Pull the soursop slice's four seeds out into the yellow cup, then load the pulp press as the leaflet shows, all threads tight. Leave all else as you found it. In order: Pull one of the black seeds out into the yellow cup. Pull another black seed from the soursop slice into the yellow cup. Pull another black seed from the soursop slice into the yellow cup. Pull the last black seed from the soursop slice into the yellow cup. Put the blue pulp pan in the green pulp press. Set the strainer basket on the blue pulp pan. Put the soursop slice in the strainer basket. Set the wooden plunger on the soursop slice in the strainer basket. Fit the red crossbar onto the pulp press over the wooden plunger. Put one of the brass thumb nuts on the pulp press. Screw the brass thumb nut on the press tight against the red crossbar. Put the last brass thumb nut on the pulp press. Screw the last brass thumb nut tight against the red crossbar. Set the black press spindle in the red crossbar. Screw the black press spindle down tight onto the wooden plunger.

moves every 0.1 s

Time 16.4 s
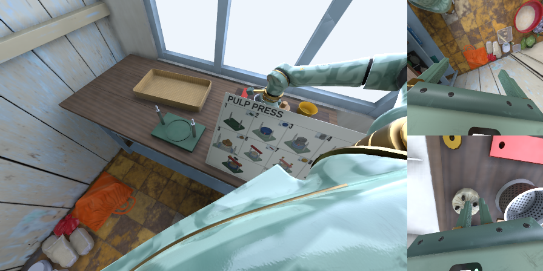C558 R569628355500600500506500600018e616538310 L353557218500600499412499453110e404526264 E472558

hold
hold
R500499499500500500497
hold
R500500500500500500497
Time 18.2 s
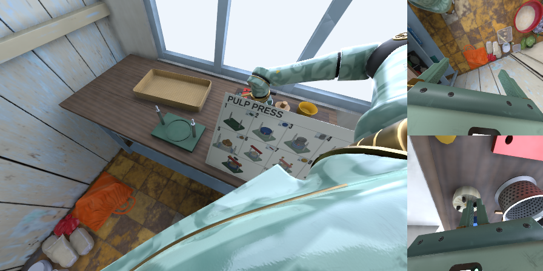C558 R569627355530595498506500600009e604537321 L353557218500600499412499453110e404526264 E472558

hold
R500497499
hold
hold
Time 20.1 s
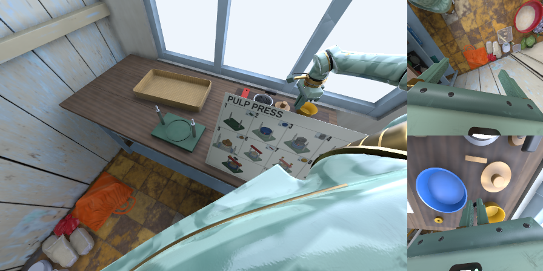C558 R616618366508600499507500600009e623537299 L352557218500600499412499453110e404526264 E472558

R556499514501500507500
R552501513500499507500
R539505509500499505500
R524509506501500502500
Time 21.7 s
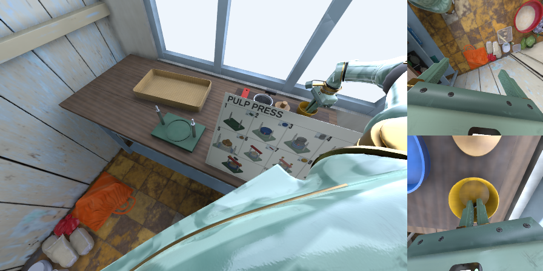C558 R638632371500600500506500600011e614543311 L352557218500600499412499453110e404526264 E472558

R500500500
hold
hold
hold
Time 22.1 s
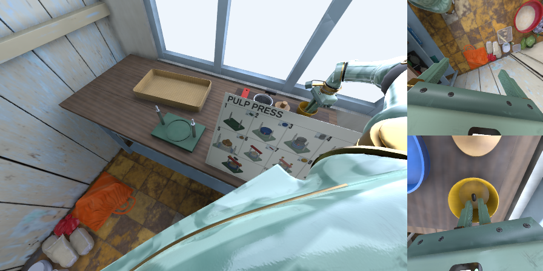C558 R638632371500600500506500600014e613543312 L352557218500600499412499453110e404526264 E472558

hold
hold
hold
R500487500
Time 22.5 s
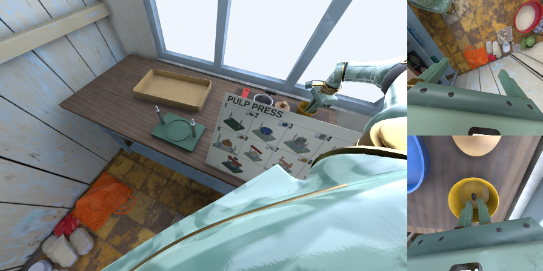C558 R638632371500600500506500600014e614543312 L352557218500600499412499453110e404526264 E472558

R497474499
R483471494
R467477488500500500503
R453485484500500499500
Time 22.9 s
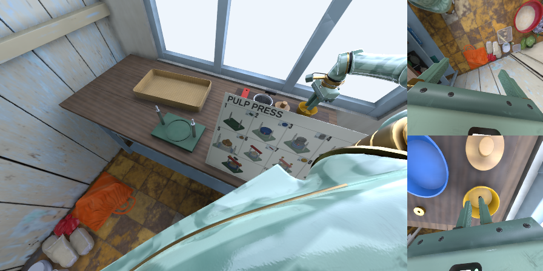C558 R628621368500600500506500600017e621538303 L352557218500600499412499453110e404526264 E472558

R443491481
R438495479
R438497478
R438498478
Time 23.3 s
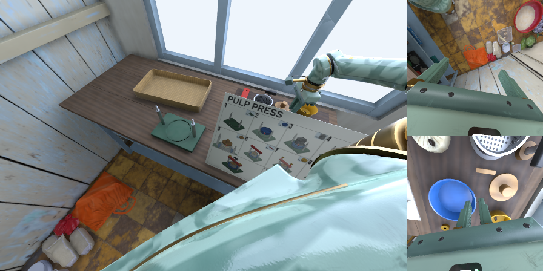C558 R603619360500600500506500600017e625537296 L352557218500600499412499453110e404526264 E472558

R438498477500500500500
R438499477
R442501479
R456507484
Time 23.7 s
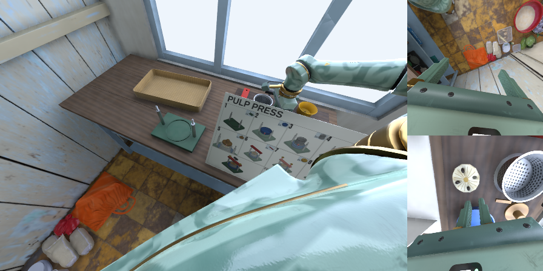C558 R578619351501600501506499600017e624537299 L353557218500600499412499453110e404526264 E472558

R472511489
R486508494
hold
hold
hold
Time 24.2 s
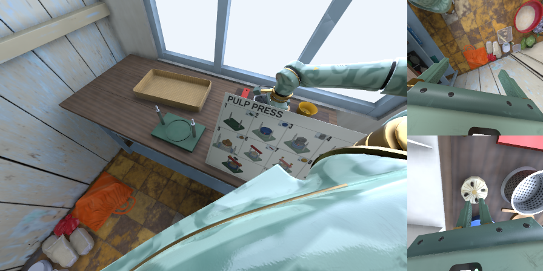C558 R573622349500600500506500600017e621537303 L352557218500600499412499453110e404526264 E472558

R501508500
R502515501
R502516501
R500512500
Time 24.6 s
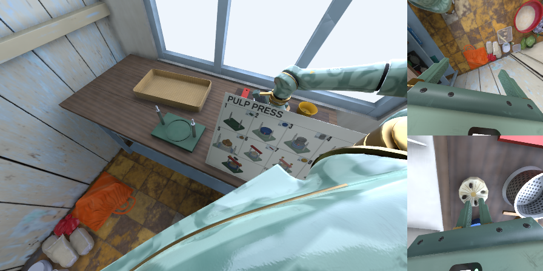C558 R573627350500600500506500600017e620538304 L352557218500600499412499453110e404526264 E472558

R500506499
hold
hold
R500500500500500500497
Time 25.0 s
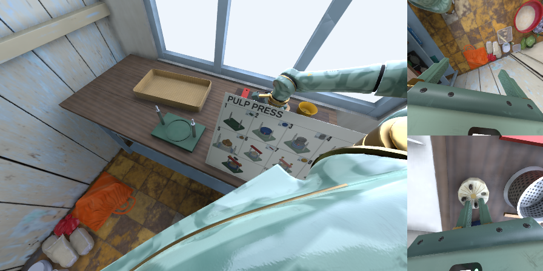C558 R573629349500600500506500600017e620538305 L352557218500600499412499453110e404526264 E472558

hold
R500499500500500500497
hold
R500499499500500500497
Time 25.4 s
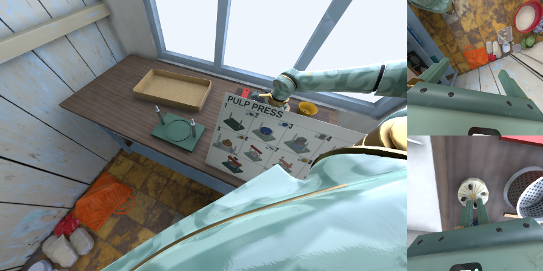C558 R573628349500600500506500600006e620538305 L352557218500600499412499453110e404526264 E472558

R500500499
R500500500500500500497
hold
hold
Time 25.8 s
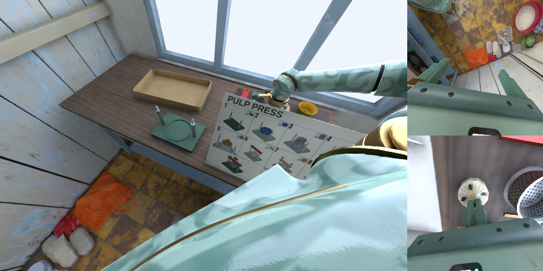C558 R573629349500600500506500600005e620538305 L352557218500600499412499453110e404526264 E472558

R500500500500500500507
hold
hold
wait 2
R500499499500500495500
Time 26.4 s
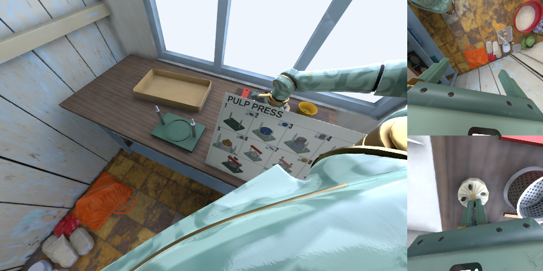C558 R573629350500600500506500600006e619538305 L352557218500600499412499453110e404526264 E472558

R500499500500500489500
R500499500499500486500
R500500500499500485500
R500499500499500485500
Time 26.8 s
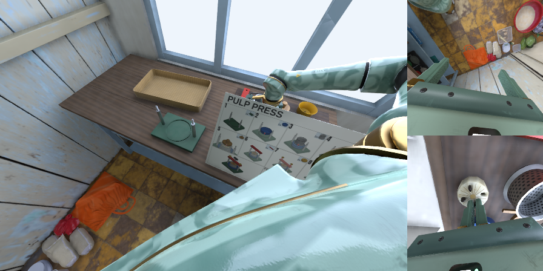C558 R573628349518598499506500600006e615539311 L353557218500600499412499453110e404526264 E472558

R500499500499500487500
R500495500499500492500
R500492499
R500493499
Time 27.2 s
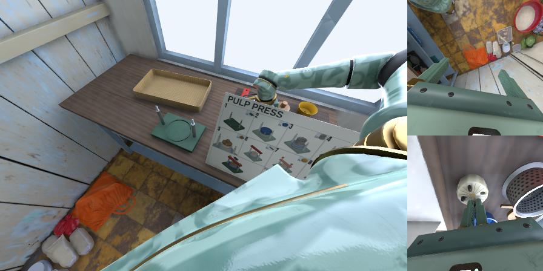C558 R573626349530595498506500600006e611540315 L353557218500600499412499453110e404526264 E472558

hold
hold
hold
R513498504500502502500
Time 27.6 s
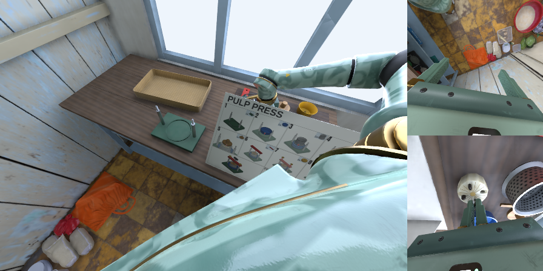C558 R574626350530595498506500600006e611540315 L353557218500600499412499453110e404526264 E472558

R527495510501504504500
R541493516501507506500
R551492520501509508500
R556492522501510509500
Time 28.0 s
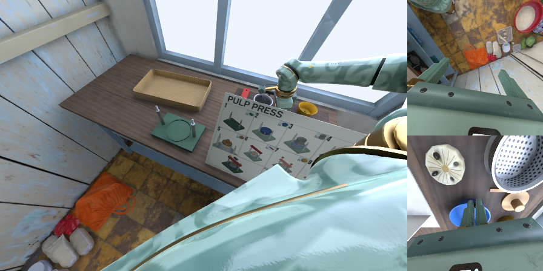C558 R592623357520598496517501598006e618538307 L352557218500600499412499453110e404526264 E472558

R558492522502511509500
R558491522503511508500
R557491523503510508500
R555492523503510508500
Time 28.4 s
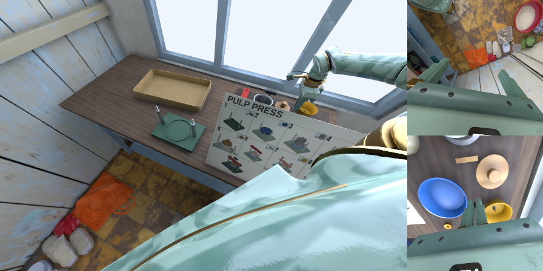C558 R616619367507600497532501595006e622537301 L352557218500600499412499453110e404526264 E472558

R552495522503509508500
R540501517503507505500
R526507510502504502500
R512507505
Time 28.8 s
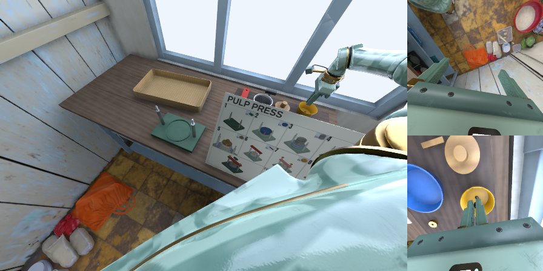C558 R631620373500600500541500591006e619538306 L352557218500600499412499453110e404526264 E472558

R504503502500500500500
hold
R499499499
hold
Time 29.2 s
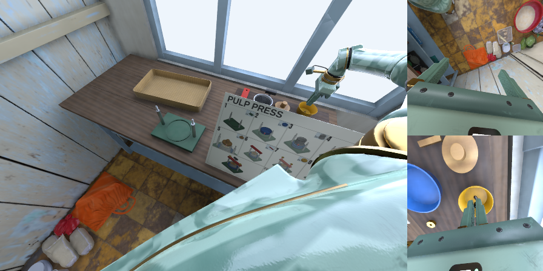C558 R632621373500600500540500591006e618539307 L352557218500600499412499453110e404526264 E472558

hold
R499512499
R499525499
R499529499
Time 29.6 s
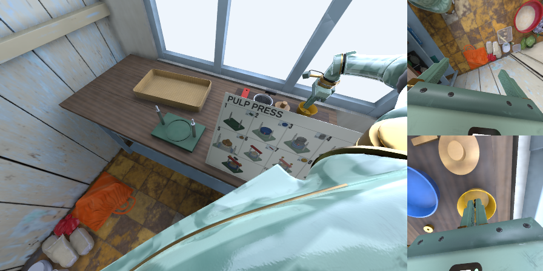C558 R631627373500600499540501591006e617541308 L352557218500600499412499453110e404526264 E472558

R500524499
R500513499
R500504500501500500510
R500499500500500500509
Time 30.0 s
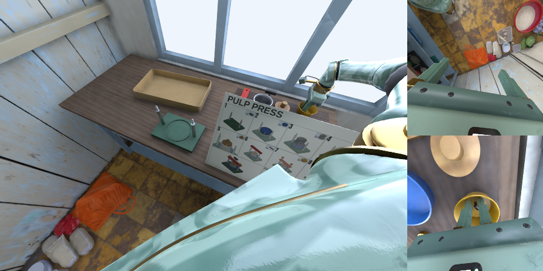C558 R631632373500600500540500591016e615543310 L352557218500600499412499453110e404526264 E472558

hold
hold
R500500499
hold
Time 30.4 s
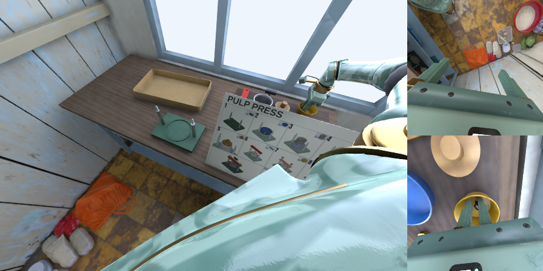C558 R631632373500600500540500592015e615543310 L352557218500600499412499453110e404526264 E472558

hold
hold
hold
R500487500
R499473499500501500500
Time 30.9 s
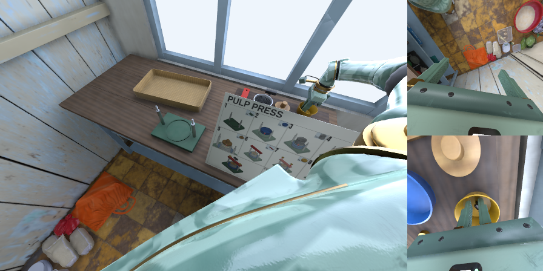C558 R631630373500600499540501592015e615543310 L352557218500600499412499453110e404526264 E472558

R490462496501506500500
R479459493500513500500
R464466488500520500500
R452478484500526500500
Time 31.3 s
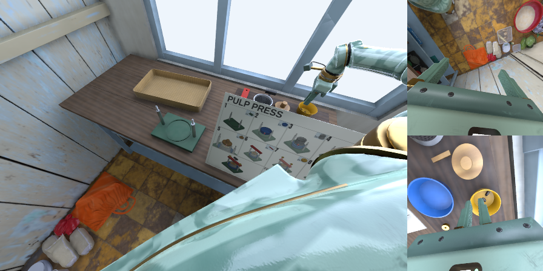C558 R623615370500600500555500583015e623537301 L352557218500600499412499453110e404526264 E472558

R445491482500529499500
R442499481499530500503
R442504481499530500500
R442507481499530500500
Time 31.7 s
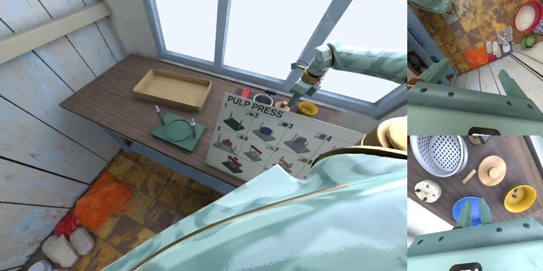C558 R599614362500600500585500553018e625535298 L353557218500600499412499453110e404526264 E472558

R442508481500530500500
R443509481500530501500
R445509482500529501500
R450510483500527500500
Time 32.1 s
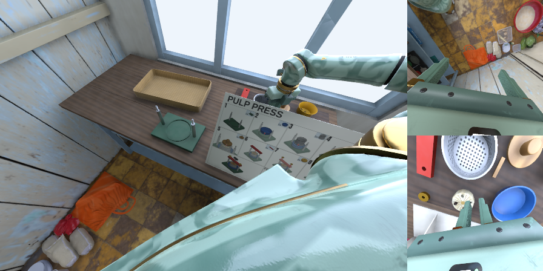C558 R575617355500600500599500513018e621537303 L352557218500600499412499453110e404526264 E472558

R463513487499519500500
R477513492499511501500
R490509496500505501500
hold
